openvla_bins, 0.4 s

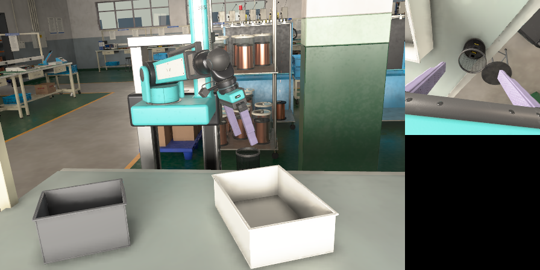R 142 4 1190, 35 89 30, -28 -21 94, 128. Camera 507, -6 -96 -29

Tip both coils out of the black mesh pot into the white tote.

119 141 131 139 141 120 255
